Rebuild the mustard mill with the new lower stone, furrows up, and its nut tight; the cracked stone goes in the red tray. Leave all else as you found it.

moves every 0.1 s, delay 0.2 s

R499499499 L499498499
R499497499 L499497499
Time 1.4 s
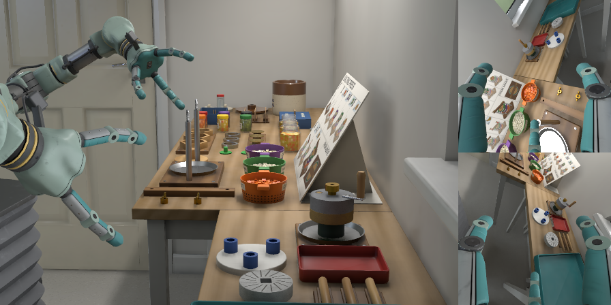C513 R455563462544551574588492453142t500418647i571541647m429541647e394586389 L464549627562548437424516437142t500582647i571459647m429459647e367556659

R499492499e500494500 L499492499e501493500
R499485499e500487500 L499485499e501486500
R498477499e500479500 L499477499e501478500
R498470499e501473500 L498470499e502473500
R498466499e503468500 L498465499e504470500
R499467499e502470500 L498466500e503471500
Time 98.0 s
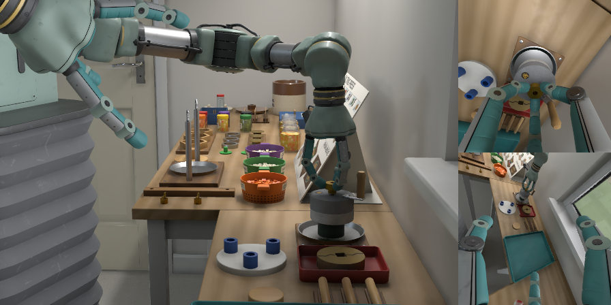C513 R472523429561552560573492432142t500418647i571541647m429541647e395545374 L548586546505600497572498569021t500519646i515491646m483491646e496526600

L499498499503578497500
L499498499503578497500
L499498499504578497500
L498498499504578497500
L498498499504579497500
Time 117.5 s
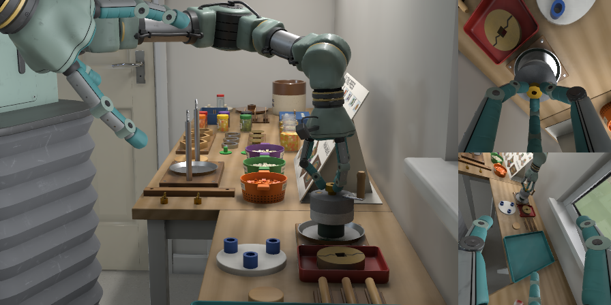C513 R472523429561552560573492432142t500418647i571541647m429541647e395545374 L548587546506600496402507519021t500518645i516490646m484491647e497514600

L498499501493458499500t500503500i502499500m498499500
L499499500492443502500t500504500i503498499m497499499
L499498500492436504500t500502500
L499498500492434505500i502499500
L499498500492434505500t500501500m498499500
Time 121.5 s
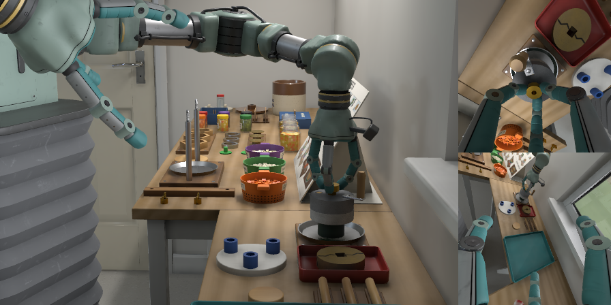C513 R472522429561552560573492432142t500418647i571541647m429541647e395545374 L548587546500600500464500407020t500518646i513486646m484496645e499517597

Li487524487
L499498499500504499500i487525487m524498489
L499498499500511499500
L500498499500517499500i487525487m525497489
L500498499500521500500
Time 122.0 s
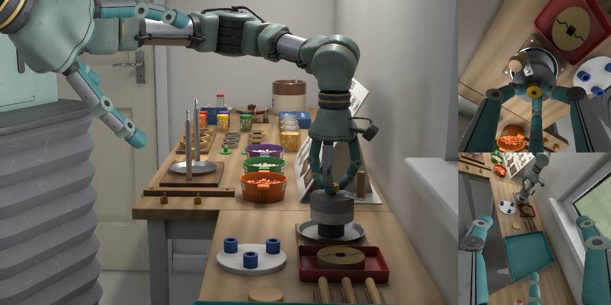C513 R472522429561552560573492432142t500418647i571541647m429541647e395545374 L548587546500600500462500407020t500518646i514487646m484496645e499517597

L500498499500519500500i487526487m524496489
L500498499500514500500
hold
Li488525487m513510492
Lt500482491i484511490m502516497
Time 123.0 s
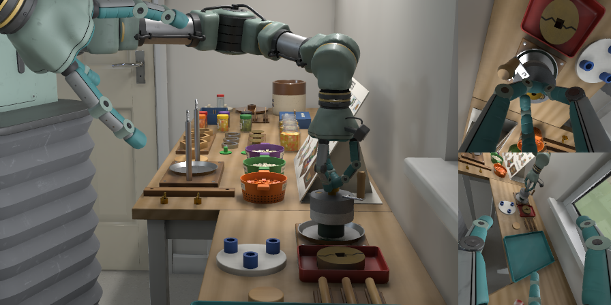C513 R472522429561551560573492432142t500418647i571541647m429541647e394545374 L548587546500600500441500419017t500516645i510511638m500481641e500516596

L498495501t500503500i505498501m497498500
L499486501t500504500i505497502m495498501
L499476500t500506501i509486506m487502504
L499462500499500498500t500504501i509484507m485505505
L498453499499500494500i507486506m487505504
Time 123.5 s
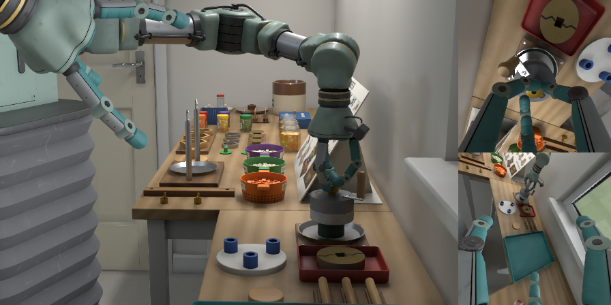C513 R472523429561552560573492432142t500418647i571541647m429541647e395545374 L548586546500600500441500419024t500521646i515510638m498478641e499515597

L495448500499500489500t500501500i503488503m491505502
L493449500499500483500t500504500i503491502m492502501
L489452501499499480500t500512500i509489501m486497501
L487455501499500478500t500519500i517488501m481492501
L484458501499500477500t500524500i522486500m477488500
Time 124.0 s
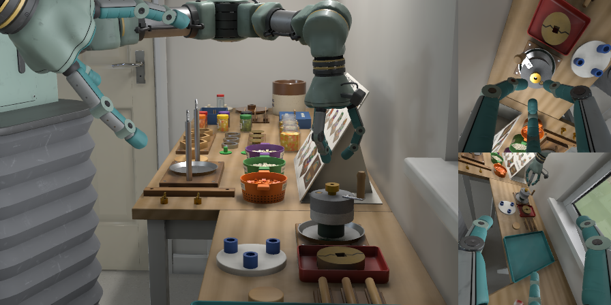C513 R472523429561551560573492432142t500418647i571541647m429541647e395545374 L548570546509600499442505419034t500526647i522490646m480486646e497509601

L481461501499500477500t500526500i524485500m475487500
L478464500499500477500t500527500i524485500m475486500
L475466501498500477500t500526500i524485500m475486500
L474471501499500479500t500522499i520489499m480489499
L476476501499500482500i512493499m488493499
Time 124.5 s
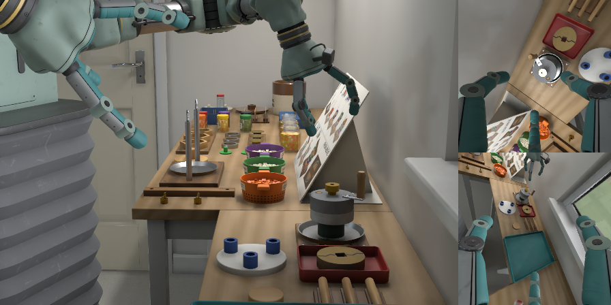C513 R472523429561552560573492432142t500418647i571541647m429541647e395545374 L543554547539592498446521419103t500560647i551470647m449470648e489505611

L483484501499500488500
L490491500t500501500
hold
hold
hold
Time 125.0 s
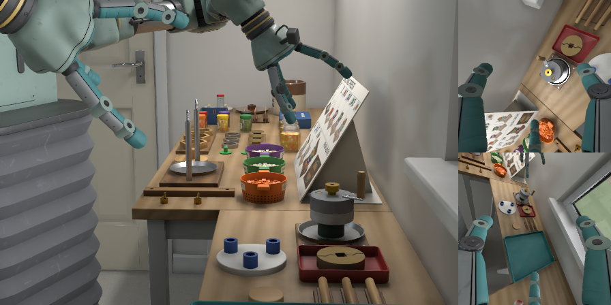C513 R472522429561551560573492432142t500418647i571541647m429541647e395545374 L536545547558581496452531418142t500582646i571459646m429459647e484505617

hold
hold
hold
hold
hold
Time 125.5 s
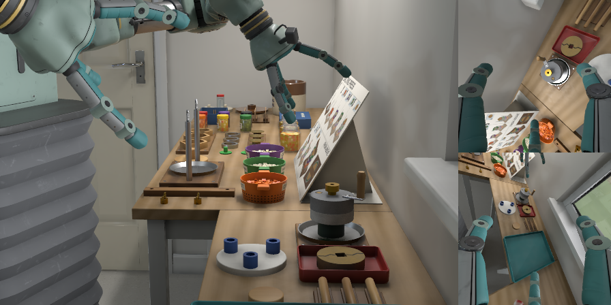C513 R472522429561551560573492432142t500418647i571541647m429541647e395545374 L536545547558581496452531418142t500582646i571459646m429459647e484505617

hold
hold
hold
hold
hold
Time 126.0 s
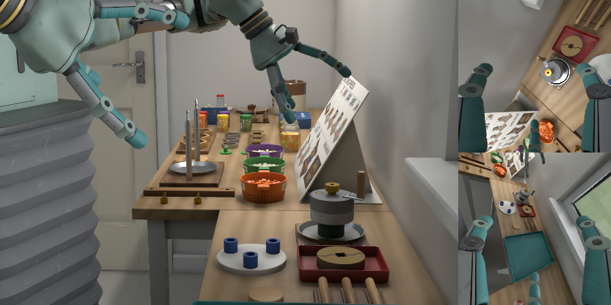C513 R472523429561552560573492432142t500418647i571541647m429541647e395545374 L536545547558581496452531418142t500582646i571459646m429459647e484505617

hold
hold
hold
hold
hold
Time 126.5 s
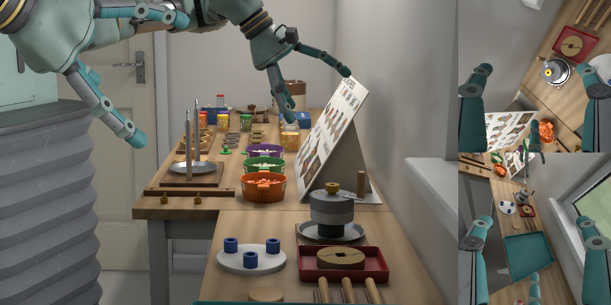C513 R472523429561552560573492432142t500418647i571541647m429541647e395545374 L536545547558581496452531418142t500582646i571459646m429459647e484505617

done
